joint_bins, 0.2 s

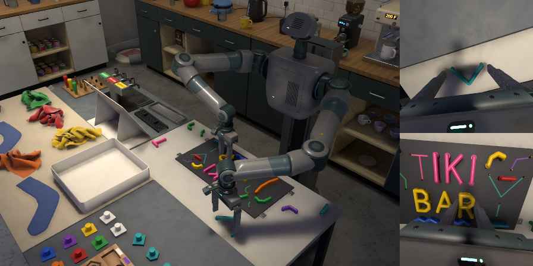R joints 101 23 -118 122 -94 64 102, 469 -75 47, 0 0 -100, -8 -100 0, 46. L joints 81 25 -84 62 -98 88 28, 761 221 53, 0 0 -100, -14 -99 0, 128. Torso joints 640. Base. Camera 1480 905 1171, -54 -62 -57, -75 66 -1

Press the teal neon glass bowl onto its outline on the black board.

128 128 128 128 128 128 128 64 128 128 128 128 128 128 128 255 128 128 128 128
